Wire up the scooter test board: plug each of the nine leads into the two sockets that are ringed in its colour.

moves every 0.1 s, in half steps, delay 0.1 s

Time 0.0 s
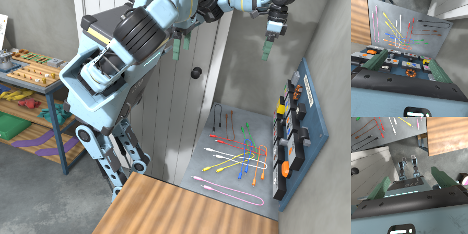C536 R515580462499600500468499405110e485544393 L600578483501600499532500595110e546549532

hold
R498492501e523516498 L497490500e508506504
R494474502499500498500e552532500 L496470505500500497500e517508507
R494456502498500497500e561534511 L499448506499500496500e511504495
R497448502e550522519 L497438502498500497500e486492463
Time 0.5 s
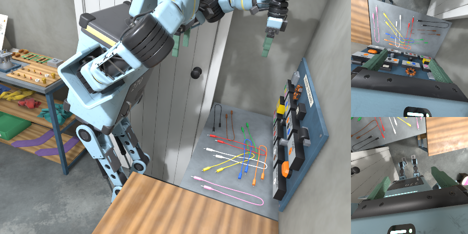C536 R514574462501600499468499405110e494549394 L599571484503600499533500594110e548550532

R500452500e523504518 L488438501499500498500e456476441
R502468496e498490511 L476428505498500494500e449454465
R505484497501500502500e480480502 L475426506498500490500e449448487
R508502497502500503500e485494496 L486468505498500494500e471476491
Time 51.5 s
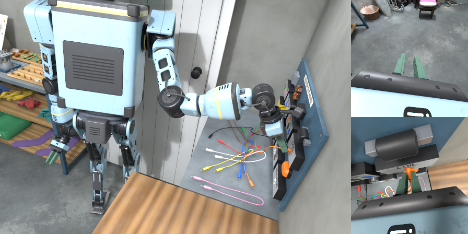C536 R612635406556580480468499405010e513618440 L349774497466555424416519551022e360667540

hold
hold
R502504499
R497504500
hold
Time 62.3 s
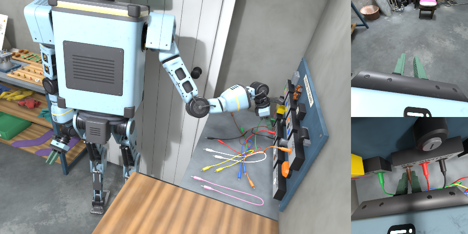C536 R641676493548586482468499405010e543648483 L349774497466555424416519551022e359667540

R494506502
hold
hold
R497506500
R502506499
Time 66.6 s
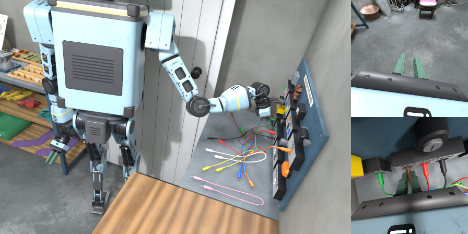C536 R642677493547587483468499405010e545646483 L348774497466555424416519551022e359667540

R529500489
R504504499500500497500
hold
hold
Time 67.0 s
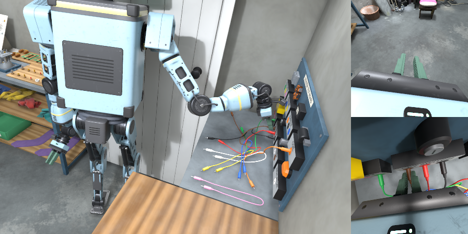C536 R642677492546587484468499405010e545647483 L349774497466555424416519551022e359667540

hold
hold
R502504499
R497504500
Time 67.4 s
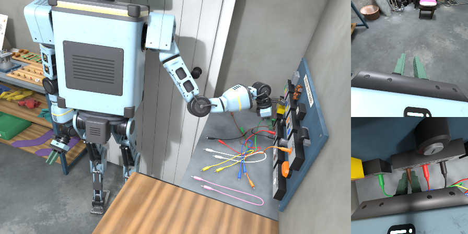C536 R642677492546587484468499405010e545647483 L349774497466555424416519551022e359667540

R496504501
hold
hold
R500500500500500500500
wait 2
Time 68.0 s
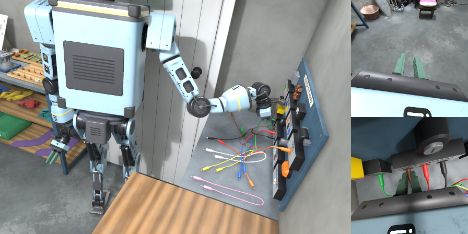C536 R642677492547587483468499405010e544647483 L349774497466555424416519551022e359667540

hold
R498500501500500500512
hold
hold
hold
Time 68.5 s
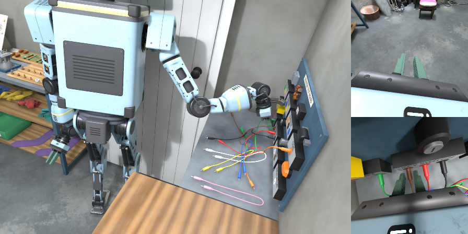C536 R642677493547587484468499405022e544647483 L349774497466555424416519551022e359667541

R494498502
R477494506498500501500
R458484513
R435464519500500500500
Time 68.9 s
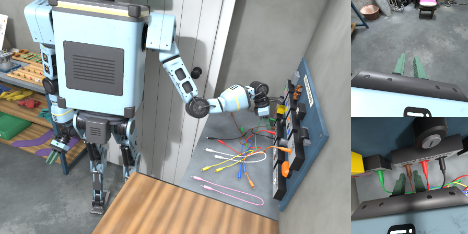C536 R637675494547587483468498405022e541649482 L349774497466555424416519551022e359667540

R422444514500504497500
R422430497499510496500
R423436474497518495500
R418468450497526495500
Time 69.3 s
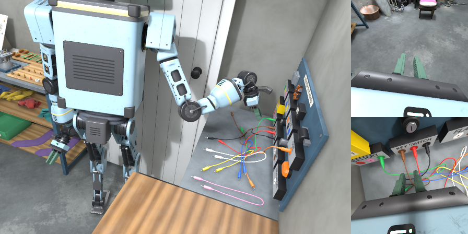C536 R620661494548585479462499408022e532652479 L349774497466555424416519551022e359667541

R414506431497530495500
R412530420498534497500e407522480
R415544418499538498500e410518487
R424554417499544498500e417518500
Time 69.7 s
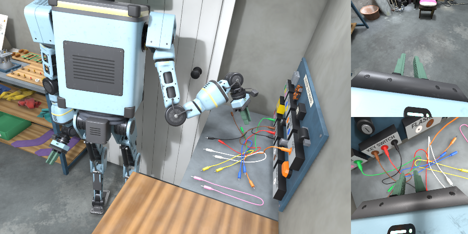C536 R601666477544583466440499420022e513657475 L349774497466555424416519551022e360667540

R435558418500550503500
R452558419503558505500
R467556418506562505500
R466556414509560506500
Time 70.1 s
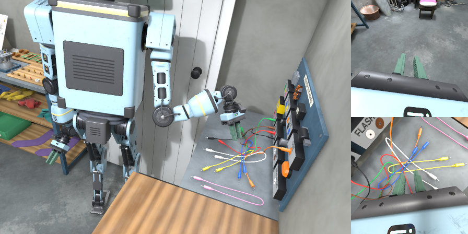C536 R590678459524585453412498452022e506660479 L349774497466555424416519551022e359667540

R472550415511550505500
R487542419510538503500
R515532431506526501500
R552522446503514500500
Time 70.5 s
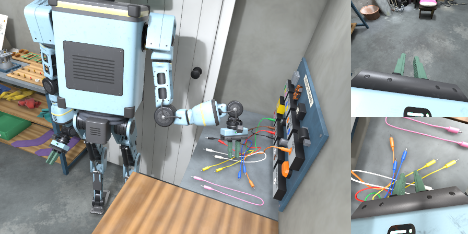C536 R588688442507588454402498481022e511659479 L349774497466555424416519551022e359667540

R571512462500506500500e571474482
R562504476
R541500486
R518500495
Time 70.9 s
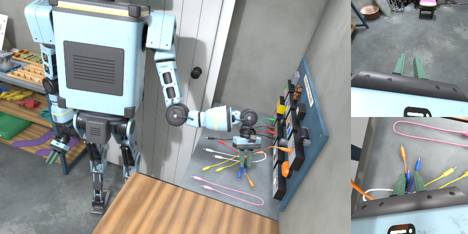C536 R600690435505588454401498484022e523655476 L349774497466555424416519551022e359667541

hold
R501500502
hold
hold
R501504492508498501500
